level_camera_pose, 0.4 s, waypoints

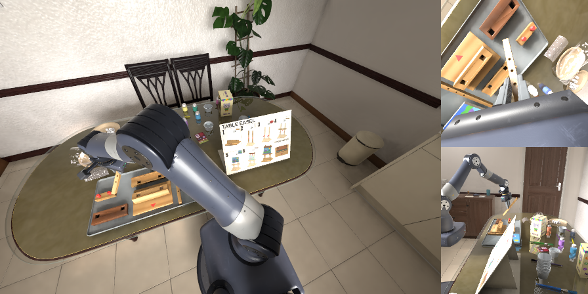R -449 566 328, -27 95 13, -94 -29 17, 15. Base. Camera 769, 0 78 63, 100 0 0
R388642332473595513406471517015 B500500500

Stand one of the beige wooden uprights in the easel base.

R397638323482586548404494474000
